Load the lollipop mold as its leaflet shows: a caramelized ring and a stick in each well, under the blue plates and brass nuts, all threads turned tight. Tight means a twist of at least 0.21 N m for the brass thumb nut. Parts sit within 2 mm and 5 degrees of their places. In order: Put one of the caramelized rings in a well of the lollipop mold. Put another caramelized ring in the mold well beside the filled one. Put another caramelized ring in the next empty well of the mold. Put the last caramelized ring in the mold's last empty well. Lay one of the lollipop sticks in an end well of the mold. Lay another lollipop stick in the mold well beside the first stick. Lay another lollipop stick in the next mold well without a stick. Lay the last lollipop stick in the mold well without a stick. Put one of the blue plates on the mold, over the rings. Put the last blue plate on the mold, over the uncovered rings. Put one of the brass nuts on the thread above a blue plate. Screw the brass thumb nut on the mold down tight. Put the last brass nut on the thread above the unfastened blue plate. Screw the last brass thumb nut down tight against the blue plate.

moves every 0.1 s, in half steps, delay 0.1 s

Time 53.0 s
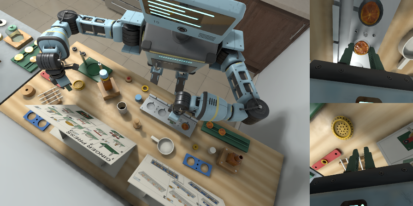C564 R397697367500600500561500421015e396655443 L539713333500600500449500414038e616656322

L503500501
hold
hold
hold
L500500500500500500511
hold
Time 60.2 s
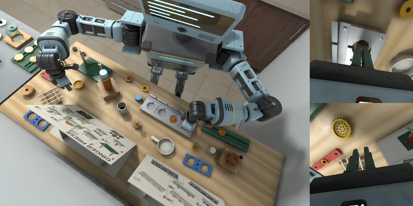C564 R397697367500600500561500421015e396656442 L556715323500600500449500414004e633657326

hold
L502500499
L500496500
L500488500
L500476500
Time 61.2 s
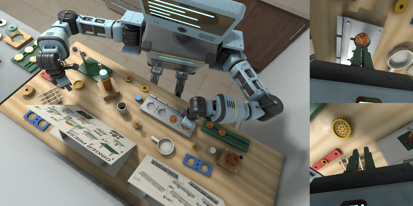C564 R397697367500600500561500421015e396656442 L553706324500600500449500414004e631653326

L481496512
hold
hold
hold
L506488498
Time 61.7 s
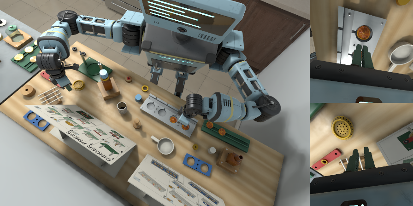C564 R397697367500600500561500421015e396656442 L550706326500600500449501414004e627653324

L517474496500498500540
L544470491500498500540
L571476485500498500540e568486528
L599486480500498500529e594494542
L614496477500498500500e605500556
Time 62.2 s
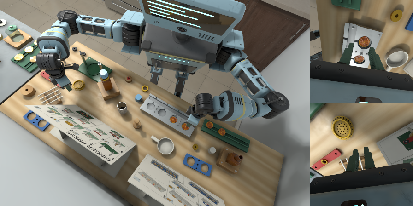C564 R397697367500600500561500421015e396655443 L561700324500600500450500413046e636650328

L620502476500496500500
L619498474
L619502478500496500500
L616502478
L599514480501496497500
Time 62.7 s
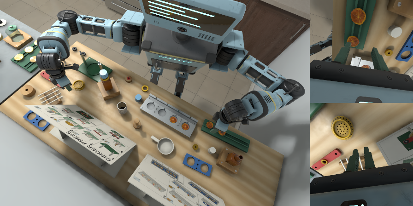C564 R397697367500600500561500421015e396655443 L593700318499600500453500412054e662652346

L576526485
L544534491500498500500
L517532496
L502518499
L497506499
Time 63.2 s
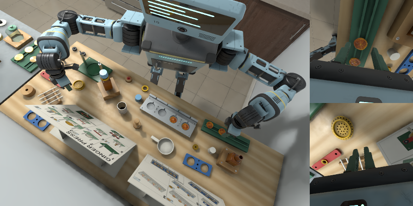C564 R397697367500600500561500421015e396655443 L607707315499600500454500411054e672655358

hold
hold
L501516502
L500530504499500498500
L500532504e500502500
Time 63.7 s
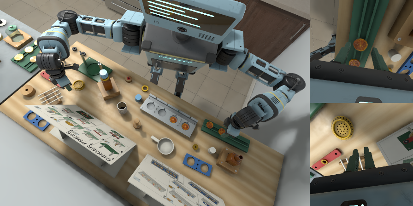C564 R397697367500600500561500421015e396655442 L607709315500600500454500411054e672656358

L499526503
L500514500
hold
hold
hold
L498500501500500500497
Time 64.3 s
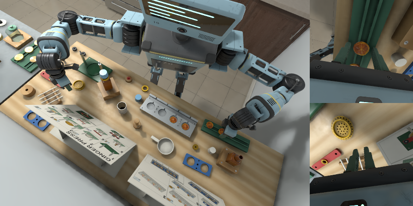C564 R397697367500600500561500421015e396656442 L607714316500600500454500411054e672656358

hold
L500500500500500500497
hold
L500500500500500500497
hold
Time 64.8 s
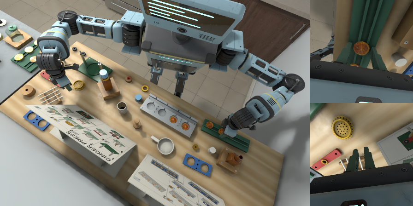C564 R397697367500600500561500421015e396656442 L607714316500600500454500411045e672656358

L500500500500500500497
hold
L500500500500500500497
hold
L500500500500500500497
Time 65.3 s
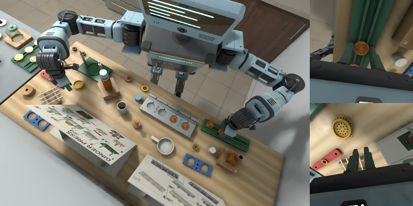C564 R397697367500600500561500421015e396656442 L607714316500600500454500411039e672656358

hold
L499492498
L499480498
L492464503
L481448507
L455444515500502500500
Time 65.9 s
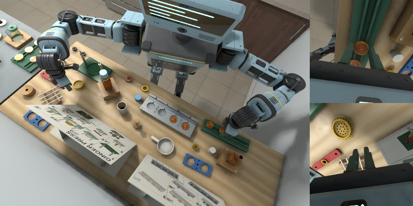C564 R397697367500600500561500421015e396656442 L606708316500600500455500411038e672655357

L422454524
L396472531500502500500e442480432
L387488534502504499500e428480425
L386498537
L386500537501502502500
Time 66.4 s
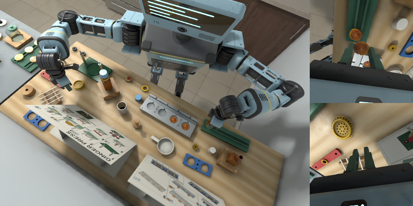C564 R397697367500600500561500421015e396655442 L582699323501600500452500412038e659651343

L385498536499502503500
L386500537501502502500e390490442
L386502537501502502500e383488451
L385500536500504500500
L385500536
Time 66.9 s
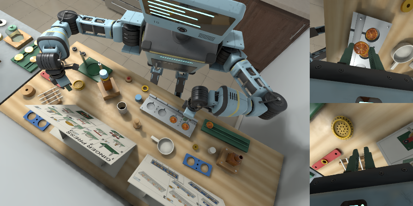C564 R397697367500600500561500421015e396655442 L551700333501600500451501413038e631648326

L388500536501502502500
L400510533499502503500e398498489
L417522527
L445530518
L477532508501502502500
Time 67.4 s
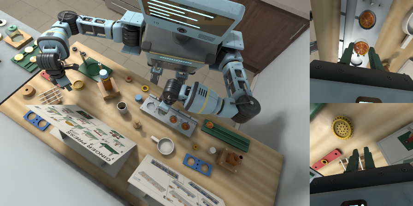C564 R397697367500600500561500421015e396656442 L525702341500600500449500414038e602648321

L496526500
hold
hold
L500500500
hold
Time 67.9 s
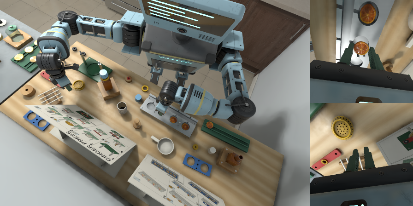C564 R397697367500600500561500421015e396656442 L524707342500600500448500414038e599651321

L502506499
L503514501
L503522501499500498500
L501524502
L500520500
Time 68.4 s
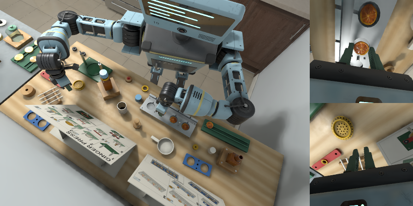C564 R397697367500600500561500421015e396656442 L524710342500600500448500414038e599653321

L500516500
L500510500
hold
hold
L500500500500500500511
hold
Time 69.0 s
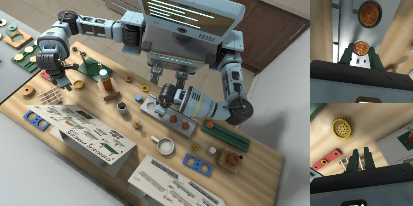C564 R397697367500600500561500421015e396656442 L524713342500600500448500414038e598655321

hold
hold
L500498500
L500486500
L503468501
L518450495
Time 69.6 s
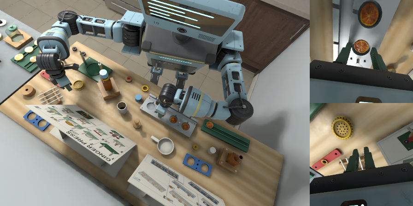C564 R397697367500600500561500421015e396656442 L524712342500600500448500414049e598654321

L541442490500498500504
L575452480e583470504
L606470473500496500500e616480511
L621486470e630494521
L624498471502498499500e632508532
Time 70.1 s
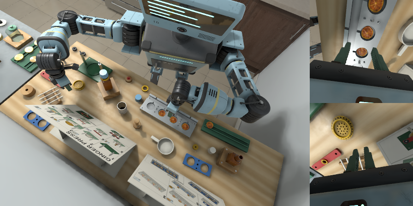C564 R397697367500600500561500421015e396656442 L539700338500600500450500413053e615648322

L623500469502498499500e631506545
L624502468501496497500
L623498469499496498500
L621502470
L605514475500498500500
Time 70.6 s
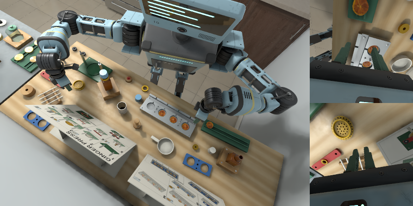C564 R397697367500600500561500421015e396656442 L572699330500600500453500412053e649650335

L582526480
L546532487501498497500
L517532494
L502520499
hold
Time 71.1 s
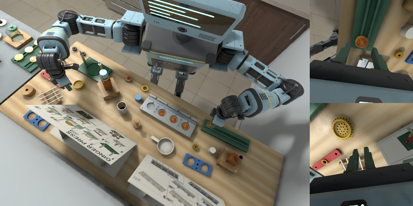C564 R397697367500600500561500421015e396656443 L590706326500600500454501411053e664654348

hold
L500500500
L500502500
L500510500
L502518499
L502526499e504502502
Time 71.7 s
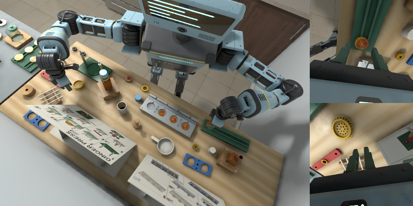C564 R397697367500600500561500421015e396656442 L590707326501600500454501411053e664655348

L502528499499500503500
L502522499
L500516500
hold
hold
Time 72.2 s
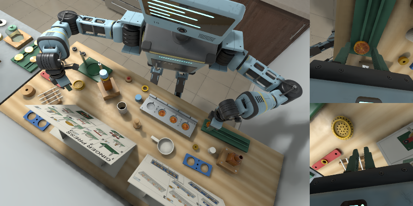C564 R397697367500600500561500421015e396656442 L591713326500600500454500411053e665656349

L499500498
hold
L500500500500500500497
hold
hold
L500500500500500500497
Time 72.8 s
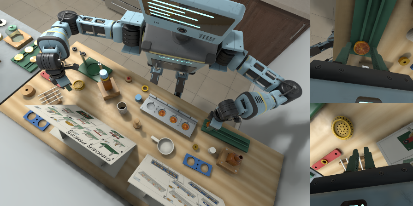C564 R397697367500600500561500421015e396656442 L590714326500600500454500411050e665657349

hold
L500500500500500500497
hold
L500500500500500500497
hold
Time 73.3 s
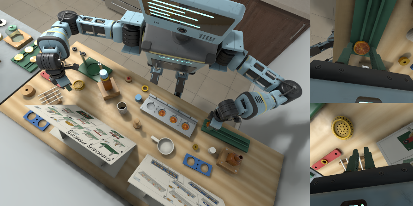C564 R397697367500600500561500421015e396656442 L590714326500600500454500411041e665657349

L500500500500500500497
hold
L500500500500500500497
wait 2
L500498500
L500486500
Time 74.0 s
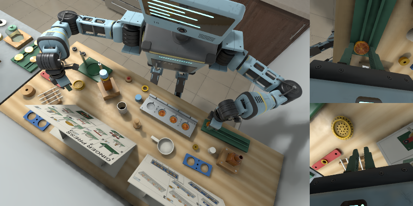C564 R397697367500600500561500421015e396656442 L591714326500600500454500411038e665657349

L497472499
L488454503
L470444509
L439448520500502500500
L407464529e422476434
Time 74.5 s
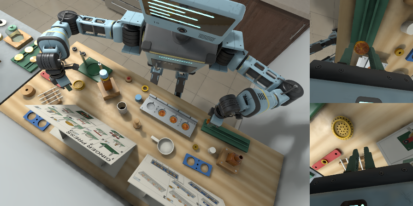C564 R397697367500600500561500421015e396656442 L586703327499600500454500411038e663654346

L391480534e399476427
L385492536500502500500e394484430
L386500537500504500500e382492438
L386502537e378496447
L385498536e373490460
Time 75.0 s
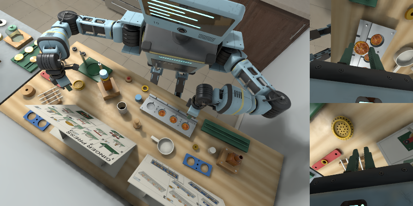C564 R397697367500600500561500421015e396656442 L557700336501600500451500413038e637649328

L386502537501502502500e373492472
L386500537e375494483
L386500537500502500500e376496492
L385500536498504501500e378494502
L391504534
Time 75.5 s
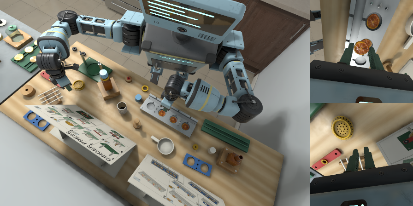C564 R397697367500600500561500421015e396656442 L526700346501600500450501413038e603647321

L410514529
L431528523501502502500
L462534510
L486532504
L500518500
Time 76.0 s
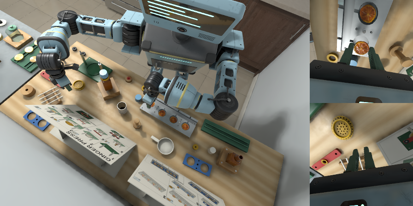C564 R397697367500600500561500421015e396655442 L507706352500600500449500414038e580649324

L502506499
hold
hold
L501514502
L502528503
L501530502
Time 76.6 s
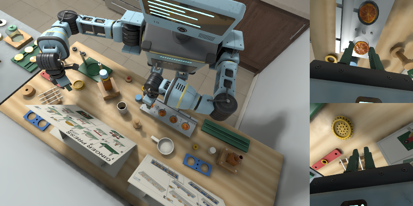C564 R397697367500600500561500421015e396655442 L508708352500600500449500414038e580652324

L498522501
L500512500
L500504500
hold
hold
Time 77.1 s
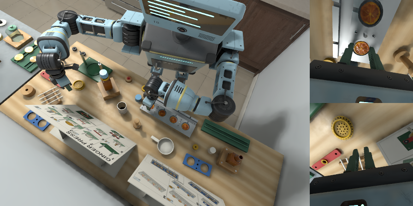C564 R397697367500600500561500421015e396655442 L508713352500600500449500414038e580654324

R484504501 L500500500500500500511
R463510502
R434512504
R411512505 L500498500
R390508506 L500484500e500486500
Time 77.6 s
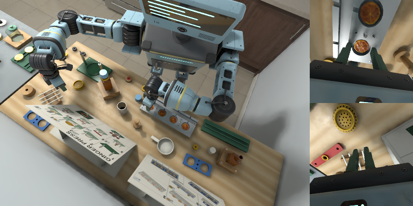C564 R387699368501600500561499421015e396655443 L508713352500600500449500414049e580654324

R380506506 L501468497e498476501
R392516505 L510448486e515466498
R415530505 L524436470500498500526
R452536502 L544442443500496500500
R482536502 L564460419
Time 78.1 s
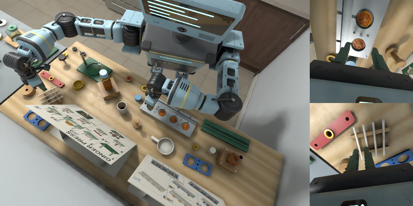C564 R360704369501600500561499421015e396655437 L511701348500600500449500414062e583648323

R497522499 L576478404502496499500
R500508500501500502500 L580490402
L581498401499496498500
L580500399e583500504
L578500400500496500500e571500507
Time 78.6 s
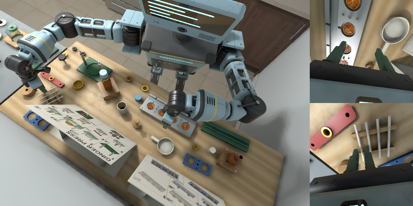C564 R359708369500600500561500421015e395655436 L532697322500600500452500412075e607647321

L578500400500496500500e566500510
L578500400
L578502400499496498500
L578502400
L578500403500496500500
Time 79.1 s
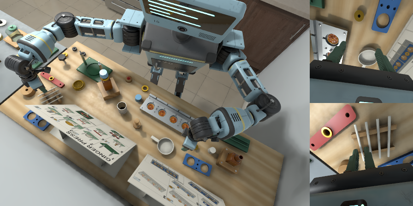C564 R359708369500600500561500421015e395654436 L553697295500600501455501411075e623648324

L570500413
L558500427497498499500
L540498448497498499500
R500500500 L525498465
L513500482
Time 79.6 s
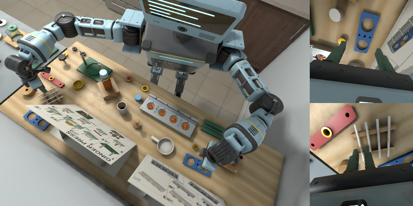C564 R359708369500600500561500421015e395654436 L568697276500600500457500410075e628650325

hold
hold
hold
R499514503500502500500
R499526506
R499530506498502501500
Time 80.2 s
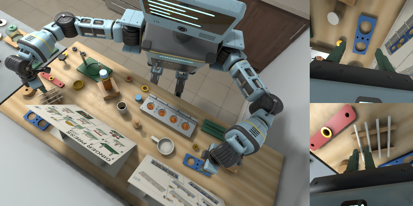C564 R359709369500600500561500420015e396655436 L569697274500600500457500410075e628650325

R499524503
R500514500
hold
hold
hold
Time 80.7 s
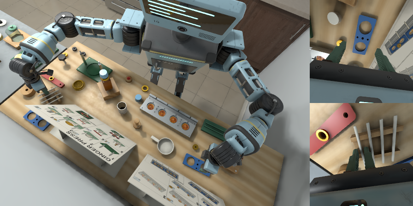C564 R359714370500600499560500420015e396655437 L569697274500600500457500410075e628650325

R501500502500500500496
hold
R500500500500500500496
R500500500502500499497
hold
R500500500500500500497
